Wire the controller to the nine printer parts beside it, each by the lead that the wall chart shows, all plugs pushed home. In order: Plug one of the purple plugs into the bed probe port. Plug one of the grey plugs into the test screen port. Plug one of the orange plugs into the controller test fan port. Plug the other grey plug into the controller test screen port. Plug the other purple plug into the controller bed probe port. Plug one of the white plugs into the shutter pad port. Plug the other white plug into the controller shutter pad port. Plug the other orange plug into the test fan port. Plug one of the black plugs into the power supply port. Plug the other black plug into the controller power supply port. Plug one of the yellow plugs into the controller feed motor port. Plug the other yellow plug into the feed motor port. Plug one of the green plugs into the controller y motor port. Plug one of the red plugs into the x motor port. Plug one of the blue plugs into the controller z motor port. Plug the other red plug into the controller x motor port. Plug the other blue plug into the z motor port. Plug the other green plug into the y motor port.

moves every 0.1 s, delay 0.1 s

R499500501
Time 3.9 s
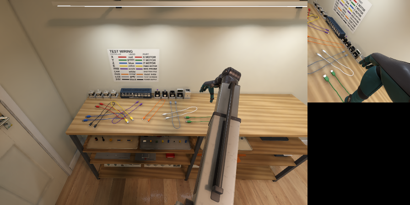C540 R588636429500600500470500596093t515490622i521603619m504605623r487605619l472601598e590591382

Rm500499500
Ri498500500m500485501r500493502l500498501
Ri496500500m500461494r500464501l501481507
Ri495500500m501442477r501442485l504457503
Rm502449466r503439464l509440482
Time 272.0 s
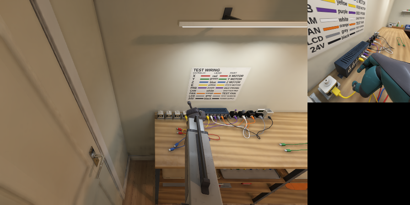C539 R583687436483584551597504526012t514526621i515571623m507535581r492529571l482531565e561642376

R553500477499471497500m500501503r499501503l500501502
R551503478499473496500m500501503r500501503l500501502
R543503482500476496500m500501503r500501503l500501502
R524502490500485498500l500501502
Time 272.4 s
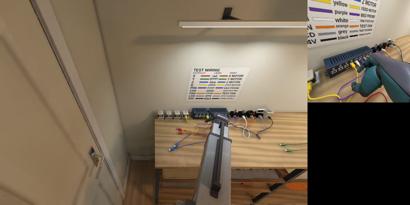C540 R600687427468586539579501562013t515525622i515571623m507536584r491531575l482532567e585641366

R507501497l500500503
R499500500r500500501
hold
hold
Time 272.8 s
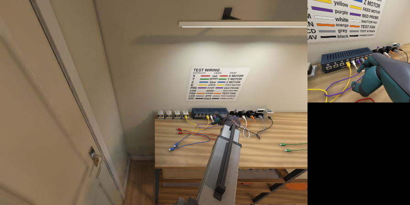C539 R610687423464586535570500572014t515525622i515571623m507536586r491531578l482532570e599641362

hold
R499501502
R498501502
hold
R499501501
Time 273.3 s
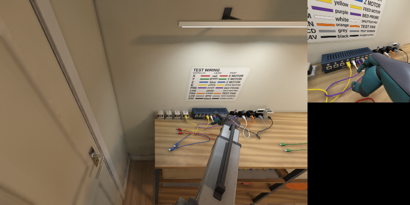C539 R610688423464587535570500572014t515525622i515571623m507536586r491531578l481532570e598642363

hold
hold
B499499500
B497494500
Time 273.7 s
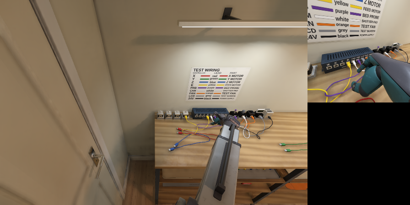C539 R610688423464587535570500572014t515525622i515571623m507536586r491531578l481532570e598642363

B493488500
B488481500
B484475500
B481470500
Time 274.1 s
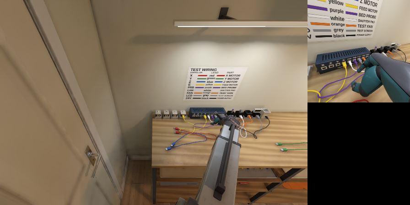C539 R611688422464587535570500572014t515525622i515571623m507536586r491531578l481532570e598642363

B478465500
B476460500
B473457500
B472455500
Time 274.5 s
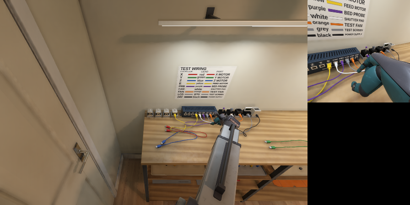C540 R610686420465587535570500571014t515525622i515571623m507536586r491531578l481532570e595640360

B471453500
B470451500
B470451500
B470453500
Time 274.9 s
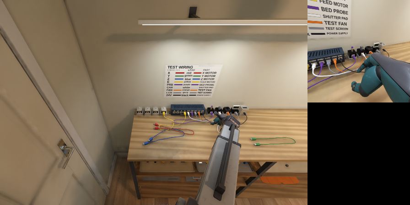C540 R612689421465587535571500571014t515525622i515571623m507536586r491531578l481532570e596643362

B471455500
B474457500
B476461500
B479466500
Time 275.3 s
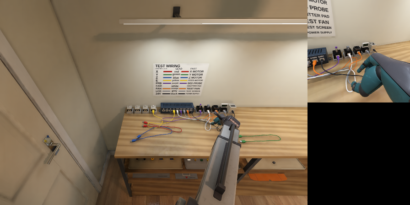C540 R611688420464587535570500571014t515525622i515571623m507536586r491531578l481532570e596642360

B482471500
B486477500
B490484500
B493490500
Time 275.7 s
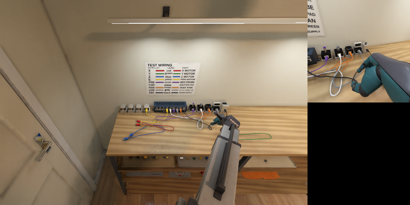C540 R607691421464586535570500572014t515525622i515571623m507536586r491531578l481532570e593644361

hold
hold
hold
hold
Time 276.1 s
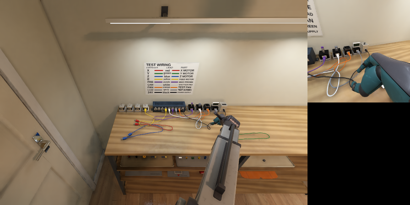C539 R607686422465587535571500571014t515525622i515571623m507536586r491531578l481532570e595640362

R503500499500498500500
R520499492500489500500
R539498484500478500500
R551498479500472500500
